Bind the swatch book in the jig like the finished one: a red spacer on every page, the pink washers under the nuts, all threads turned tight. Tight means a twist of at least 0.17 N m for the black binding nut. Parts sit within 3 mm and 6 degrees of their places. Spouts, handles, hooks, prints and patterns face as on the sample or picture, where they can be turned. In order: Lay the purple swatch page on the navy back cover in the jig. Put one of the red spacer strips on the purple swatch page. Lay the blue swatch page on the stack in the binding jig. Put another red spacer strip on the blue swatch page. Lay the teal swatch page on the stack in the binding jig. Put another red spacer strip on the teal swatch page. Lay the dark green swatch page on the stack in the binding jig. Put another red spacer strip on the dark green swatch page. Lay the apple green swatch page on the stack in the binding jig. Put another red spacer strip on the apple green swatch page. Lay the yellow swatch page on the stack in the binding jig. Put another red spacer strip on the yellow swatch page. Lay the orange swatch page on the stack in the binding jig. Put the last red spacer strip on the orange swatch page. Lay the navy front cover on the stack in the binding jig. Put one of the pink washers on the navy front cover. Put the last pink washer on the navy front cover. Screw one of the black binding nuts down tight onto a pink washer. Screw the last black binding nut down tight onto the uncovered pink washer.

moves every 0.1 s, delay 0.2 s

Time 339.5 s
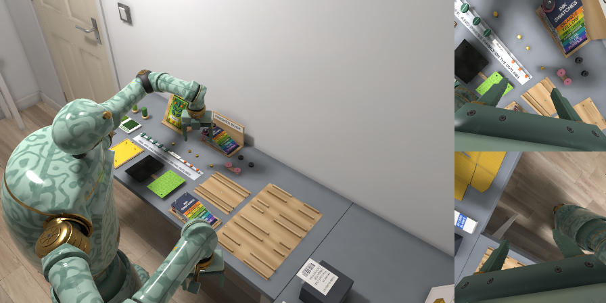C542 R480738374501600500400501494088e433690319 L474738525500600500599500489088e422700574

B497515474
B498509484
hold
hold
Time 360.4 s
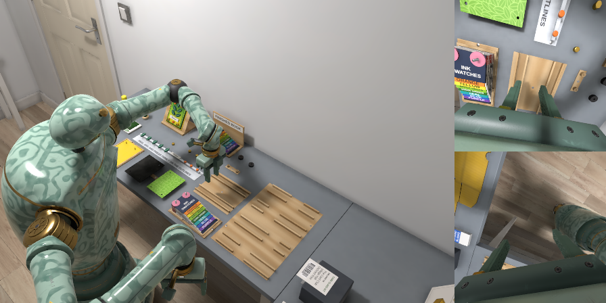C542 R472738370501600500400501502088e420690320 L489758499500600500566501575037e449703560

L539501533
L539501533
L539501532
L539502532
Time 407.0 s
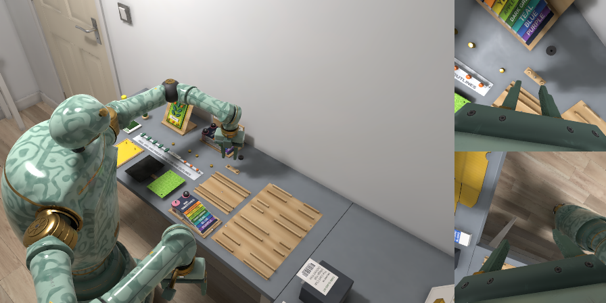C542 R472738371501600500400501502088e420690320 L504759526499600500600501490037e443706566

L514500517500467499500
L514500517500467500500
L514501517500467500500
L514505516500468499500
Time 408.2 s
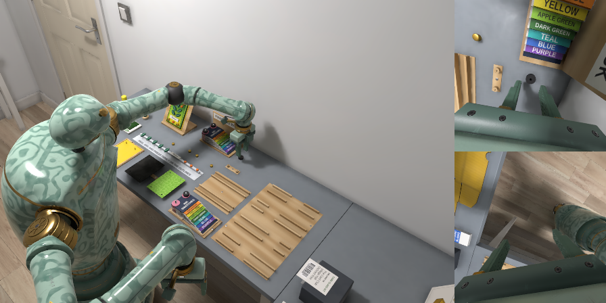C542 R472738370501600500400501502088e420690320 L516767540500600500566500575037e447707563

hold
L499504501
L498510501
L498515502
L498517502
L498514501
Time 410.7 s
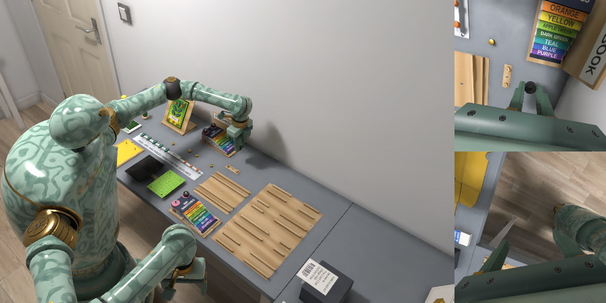C542 R472738370500600500400500502088e420690320 L508756532501600501566499575022e444701566

L465501457499500501500
L465501456
L465501456
L465501457
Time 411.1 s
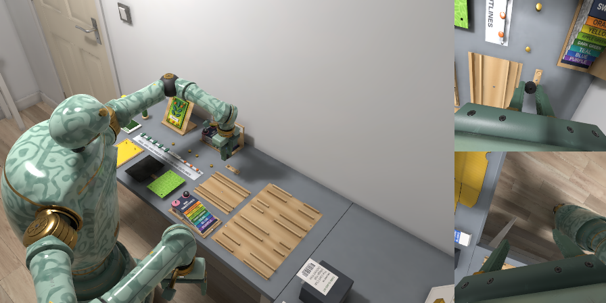C542 R472738371500600500400500502088e420690320 L495756517500600501566499575022e443699567

L465501457
L465501456
L465501456499500500500
L465501457
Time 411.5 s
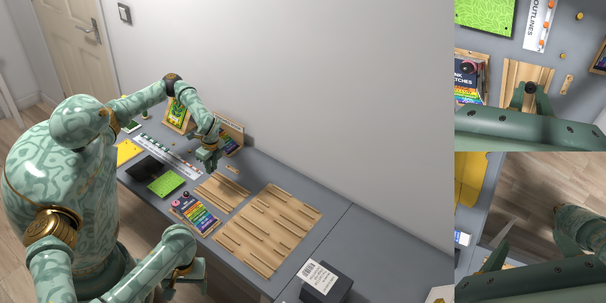C542 R472738371500600500400500502088e420690320 L479757496500600501566499575022e447697562

L465501457
L465501457
L466500458
L468500460
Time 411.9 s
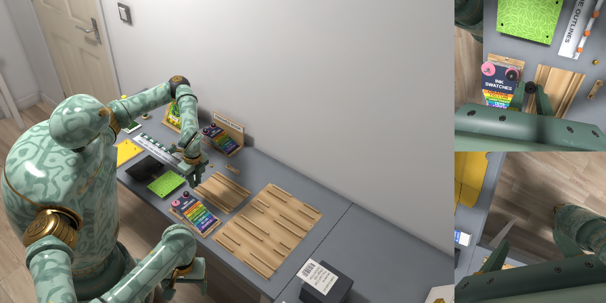C542 R472738371500600500400500502088e420690320 L466757480501600501566499575022e455694551

L474501469
L483501480
L492500490
hold
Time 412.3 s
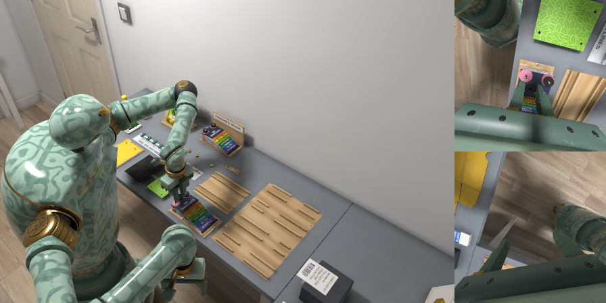C542 R472738370501600500400501502088e420690320 L455757467500600501566499575022e461691538

hold
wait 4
L498500501
L497501502
L497501502
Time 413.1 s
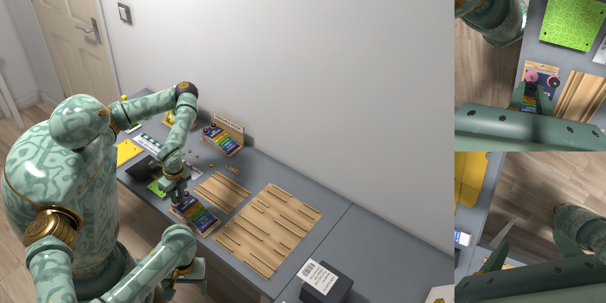C542 R472738370501600500400501502088e420690320 L455757466500600500566500575022e461691538

L497501503
L497502503
L496502503
L496501503
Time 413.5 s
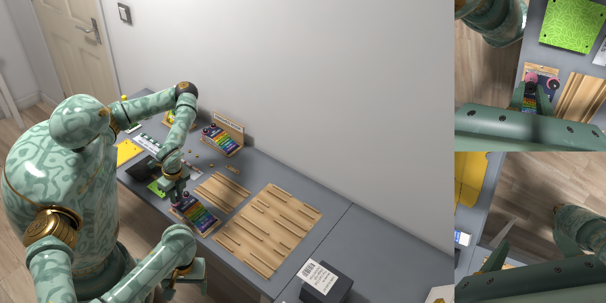C542 R472738370501600500400501502088e420690320 L454758467500600500566500575022e461692539

L497501503
L498502502
L500504500
L501505499
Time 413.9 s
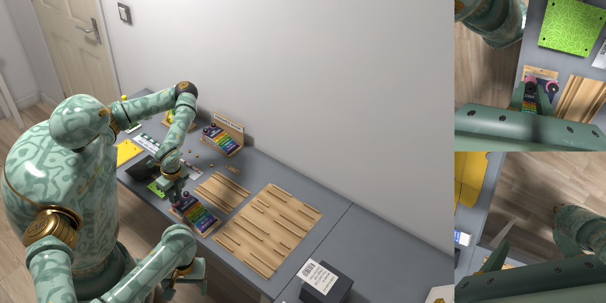C542 R472738370501600500400501502088e420690320 L453759468500600500566500575022e461692540

L501504499
L499504500
L499504500
L499503500
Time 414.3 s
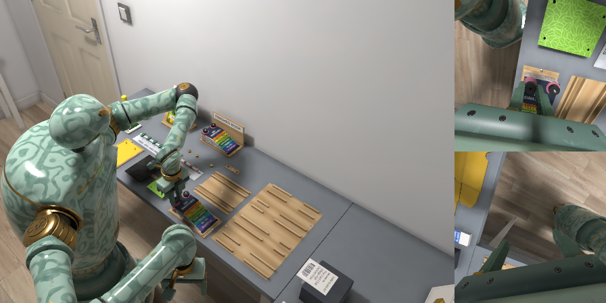C542 R472738370501600500400501502088e420690320 L453761468500600500566500575022e461694539

L500503500
L499503500
L499502500
L499500500
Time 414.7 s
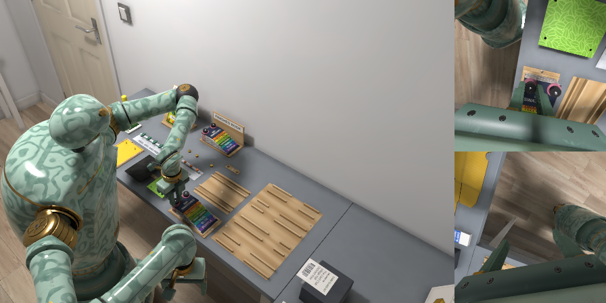C542 R472738370501600500400501502088e420690320 L453763468500600500566500575022e461694539

hold
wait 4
L499500500500522500490
L499500500500544500500
L500500501500553500500
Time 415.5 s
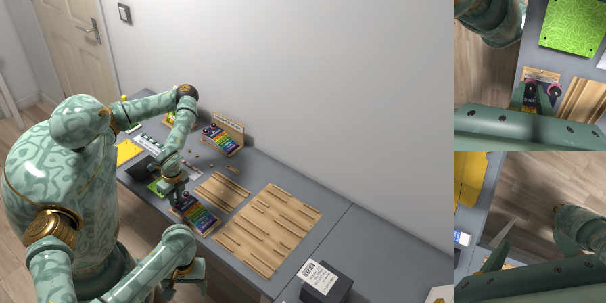C542 R472738370501600500400501502088e420690320 L453762468500600500575500566022e461695539

L500500501500553500500e499519503
L500500500501553500500
L500500500501553500500
L501500501501554500500e500519501
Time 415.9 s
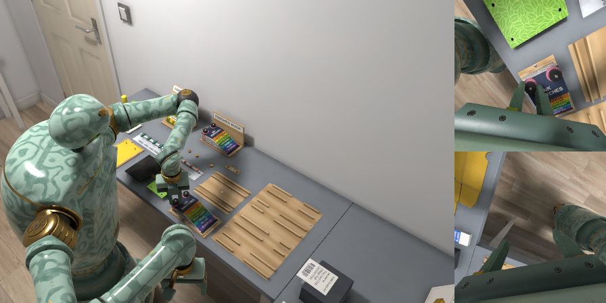C542 R472738370501600500400501502088e420690320 L452763468500600500600500494022e461703540

L501500501500553500500
L501500501500553500500
L501500500501553499500
L501501500501554499500e499518497
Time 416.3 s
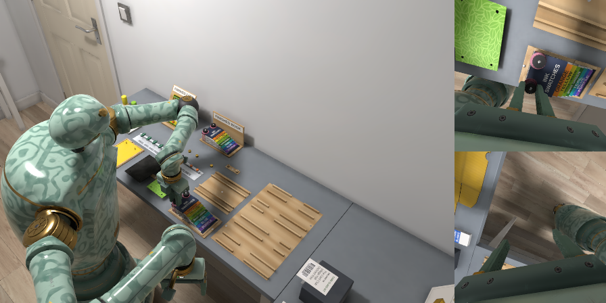C542 R472738370501600500400501502088e420690320 L452762468499600499565500424022e461710541

L501500500501554499500
L502500500501553500500
L502500500501553500500e497519497
L502500500500554499500
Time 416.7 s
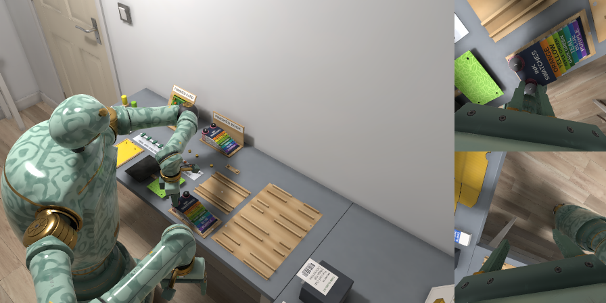C542 R472738371501600500400501502088e420690320 L452763468499600500491500400022e460717540

L502500499500554499500
L502500499501553499500e497518494
L501500499501553499500
L501500499500553499500e498512496
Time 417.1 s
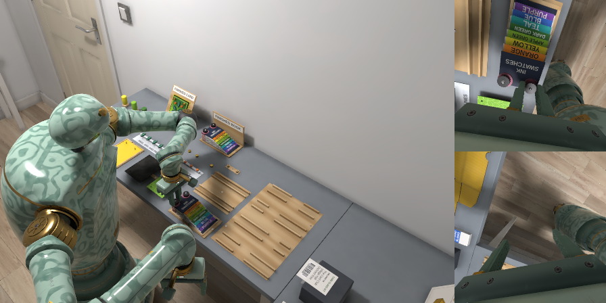C542 R472738371501600500400501502088e420690320 L452763468499600500422499437022e458726539

L501500499500553499500e499505498
L501500499500554499500e500501499
L501500499500550499510
L501500499500531500509
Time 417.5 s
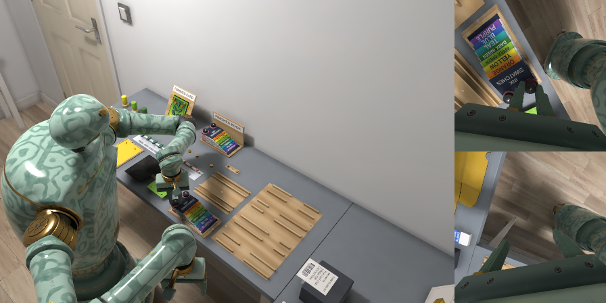C542 R472738371501600500400501502088e420690320 L452763468500600500401500512022e458729538

L500500500
hold
L499499500500496499500
L499499500500479499500
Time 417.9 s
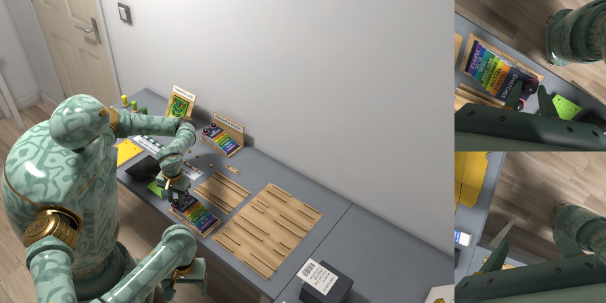C542 R472738370501600500400501502088e420690320 L453763468500600500408500538032e458730537

L499499500500460500500
L500500500499450500500
L500500500499448500500
L499499500499449500500
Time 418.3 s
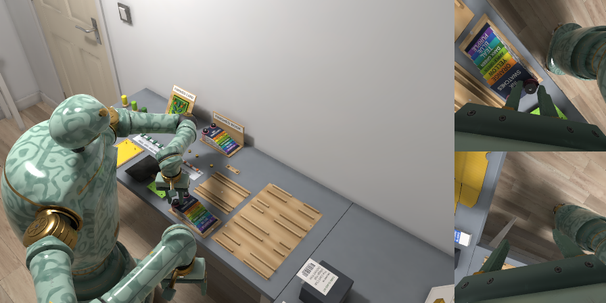C542 R472738370501600500400501502088e420690320 L453763468500600500402500480031e459724539

L499499500500449500500
L499499500500448500500e503483502
L500499500499448500500
L500500501499449500500
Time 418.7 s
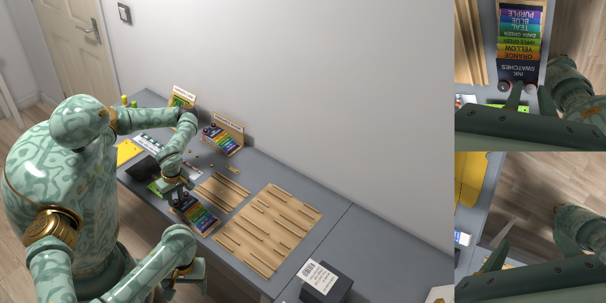C542 R472738370501600500400501502088e420690320 L453763468500600500436500423031e460716540

L499500501500449500500
L499499500500449500500e502484500
L499499499500449500500
L500499500499448500500
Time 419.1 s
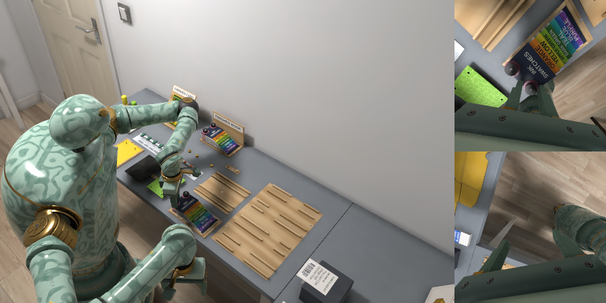C542 R472738370501600500400501502088e420690320 L453763468500600500508500400031e461709540

L500499500499448500500
L499500500500448500500
L499500500500449500500e500486498
L500499500500449500500
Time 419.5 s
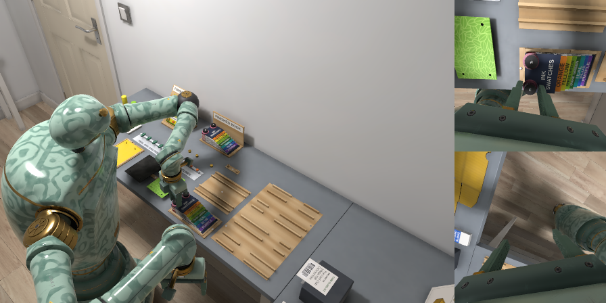C542 R472738371501600500400501502088e420690320 L453763468500600500575500434031e461701540

L500499501499449500500
L499499500499448500500
L499499500500448500500
L499500500500448500500
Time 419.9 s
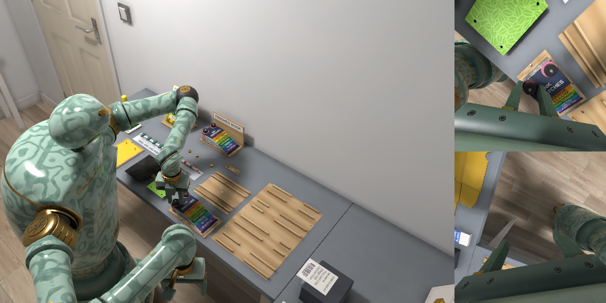C542 R472738371500600500400500502088e420690320 L453763468500600500600500505031e461695539

L500500500499449500500e499489498
L500499500499449500500
L500499501499452501500
L499499500500469500500
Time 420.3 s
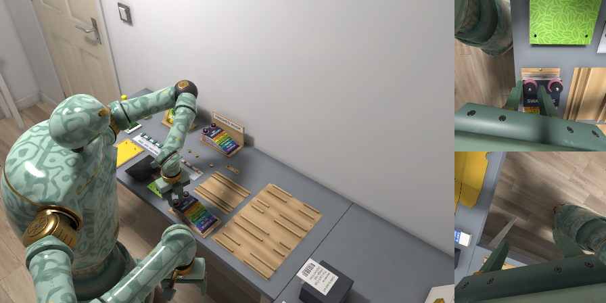C542 R472738371501600500400501502088e420690320 L453763468500600500561500579031e461688538

hold
L499500500500499500500
hold
L500499500500500500482
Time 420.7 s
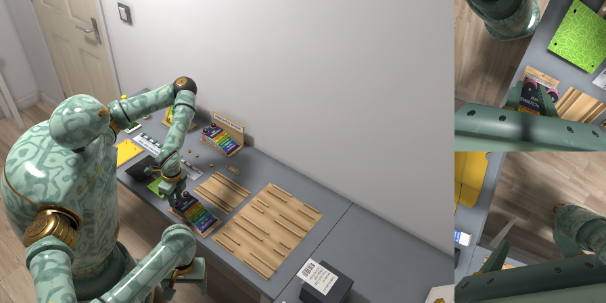C542 R472738370501600500400501502088e420690320 L453763468500600500545500589031e460686537

L500499500500500500500
hold
hold
L500500500500504500500
L500500500500522500500
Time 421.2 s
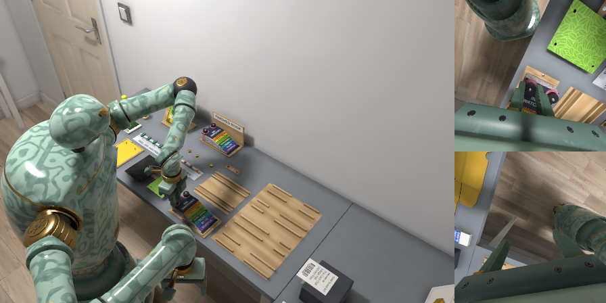C542 R472738370501600500400501502088e420690320 L453763468500600500545500589022e460686537

L500500500500540500500
L500500500500549500500
L499500500500551500500
L499500500501551500500
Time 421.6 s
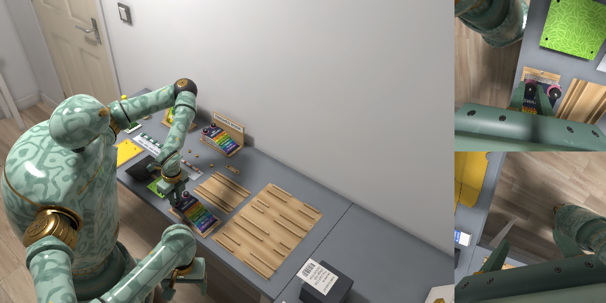C542 R472738371501600500400501502088e420690320 L453763468500600500577500564022e461690538

L500500500501551500500e501518503
L500500500500551500500
L500500500500551500500
L499500500501551500500
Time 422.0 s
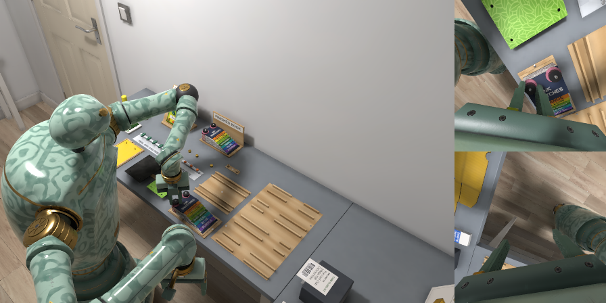C542 R472738370501600500400501502088e420690320 L453763468500600500600500493022e461697540

L499500500501551499500
L499500500500551500500e500518501
L500500500500551500500
L500500500500551500500
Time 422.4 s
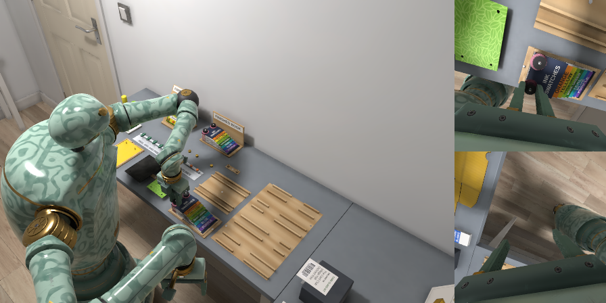C542 R472738370501600500400501502088e420690320 L452763468500600500560500420022e461704540

L500500500501551499500
L500499500501551499500e499518499
L500499500500551500500
L499500500500551500500
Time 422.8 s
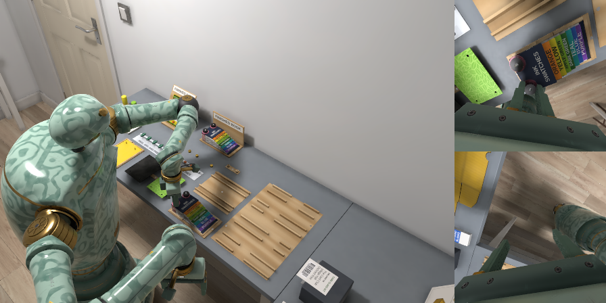C542 R472738370501600500400501502088e420690320 L453763468500600500497500400022e461711540

L499500500501551500500
L500500500501551500500
L500500500501551500500e498518497
L500500500501552500500
